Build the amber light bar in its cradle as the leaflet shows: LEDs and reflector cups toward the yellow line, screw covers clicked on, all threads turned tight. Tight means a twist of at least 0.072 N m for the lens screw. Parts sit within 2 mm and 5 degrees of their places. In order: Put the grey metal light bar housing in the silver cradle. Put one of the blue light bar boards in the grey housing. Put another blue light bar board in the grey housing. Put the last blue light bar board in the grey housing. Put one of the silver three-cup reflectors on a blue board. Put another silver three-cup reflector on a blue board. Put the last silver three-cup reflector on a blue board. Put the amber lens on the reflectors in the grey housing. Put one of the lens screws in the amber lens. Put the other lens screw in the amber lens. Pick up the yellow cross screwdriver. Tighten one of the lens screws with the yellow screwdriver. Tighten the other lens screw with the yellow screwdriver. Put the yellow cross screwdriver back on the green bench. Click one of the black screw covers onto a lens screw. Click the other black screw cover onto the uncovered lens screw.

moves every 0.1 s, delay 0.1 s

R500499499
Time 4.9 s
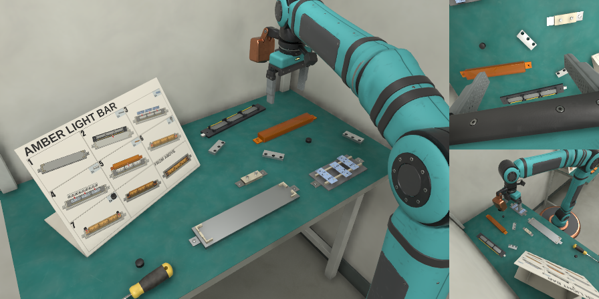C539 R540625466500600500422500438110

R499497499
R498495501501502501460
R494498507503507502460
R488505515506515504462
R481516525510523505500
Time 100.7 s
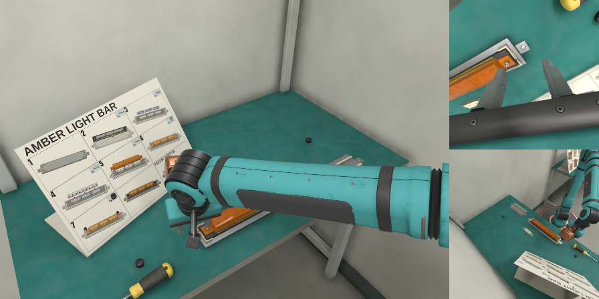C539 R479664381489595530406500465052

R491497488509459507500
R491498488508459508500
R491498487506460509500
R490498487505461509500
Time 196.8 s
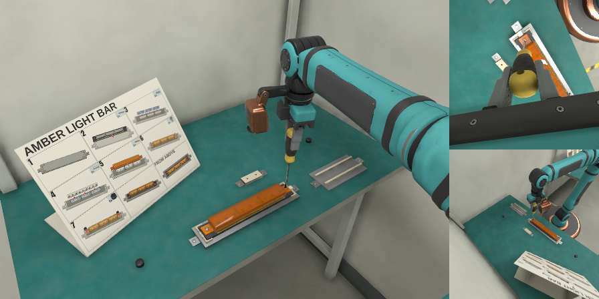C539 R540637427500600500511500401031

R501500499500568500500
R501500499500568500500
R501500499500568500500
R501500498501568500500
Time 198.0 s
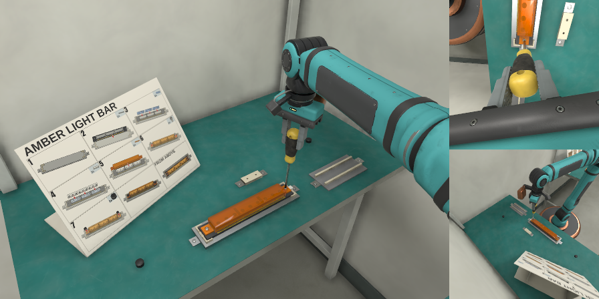C539 R540638426499600500428500569031

R500500499500567499500
R499500499499568499500
R500500499500568500500
R500500499500568500500
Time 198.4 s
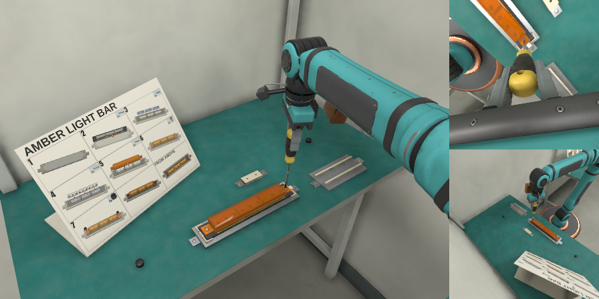C539 R540638426500600500501500600031

R500500499500568500500
R500500500499564500500
R500500500499545500500
R501500500500523500500
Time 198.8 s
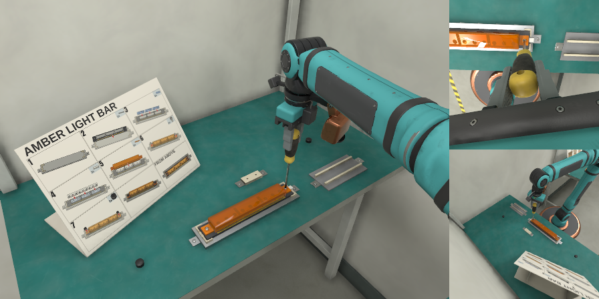C539 R540638426500600500572500570031

hold
hold
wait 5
R500499499
R500496499500497500500
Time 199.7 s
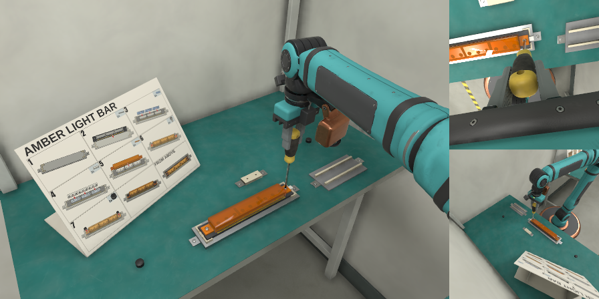C539 R540638426500600500580500561031

R500493499500491500500
R501492499500472500500
R501494499500453500500
R501497499501438500500
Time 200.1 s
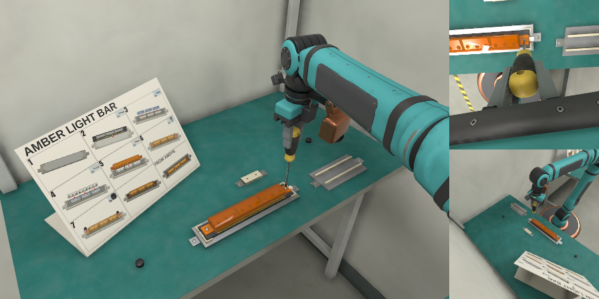C539 R540636426500600500567500574031

R501498499501434500500
R501499499501433500500
R501499499500433500500
R501499499500433500500
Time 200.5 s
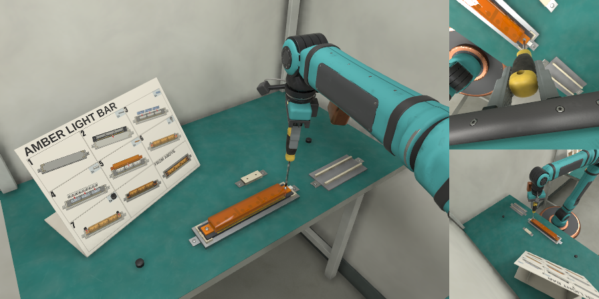C539 R540636426500600500495500600031

R501498499501433500500
R501498499501433500500
R501498499501433500500
R500499500500433500500
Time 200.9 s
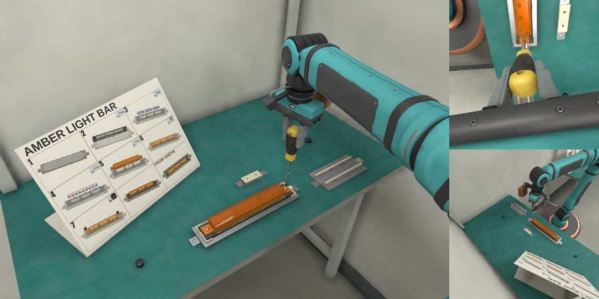C539 R540636426500600500425500566031

R500499500500433500500
R500499500500433500500
R501499499500433500500
R501499499500433501500
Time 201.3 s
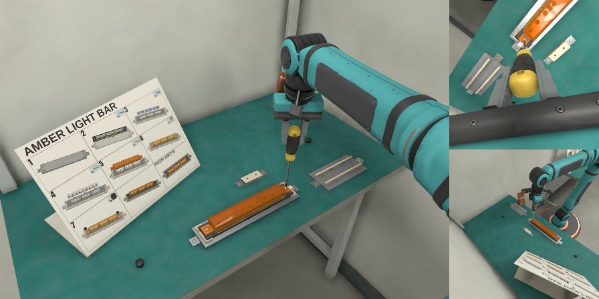C539 R540636427501600500400501491031

R500499499500433501500
R500498500500433501500
R500498500500433500500
R500498500500433500500
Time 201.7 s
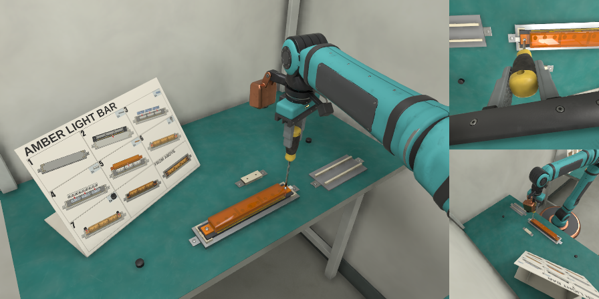C539 R540636427500600500437500422031

R500499499500433500500
R499499499500433500500
R500499499500433500500
R500499499500433500500
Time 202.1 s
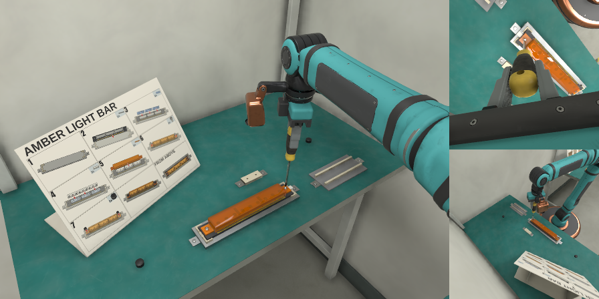C539 R540636427500600500513500401031

R500499499500436500500
R500501499500455500500
R500502499500477499500
R500504499
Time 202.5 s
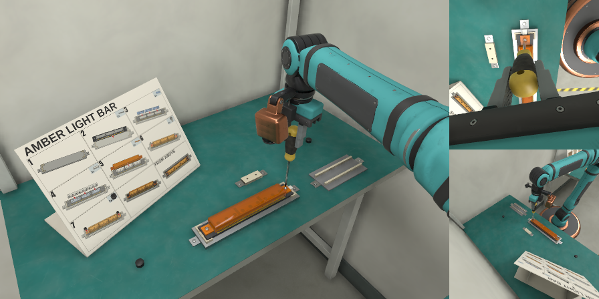C539 R540636427500600500572500431031

R500504499
R500503499500500500500
R501501499
hold
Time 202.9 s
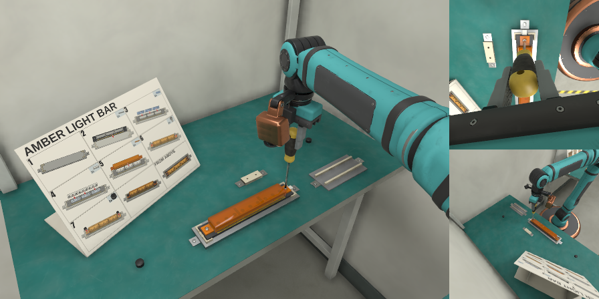C539 R540637427500600500574500432031

hold
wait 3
R501501499500521500500
R501501499500542500500
R501500499500559500500
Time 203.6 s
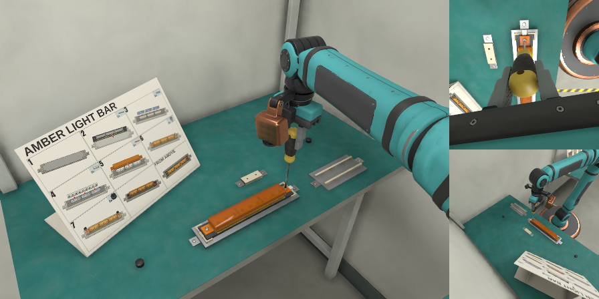C539 R540638427500600500566500425031

R501500499500563500500
R501500499500563500500
R501500499500563500500
R501500499500563500500
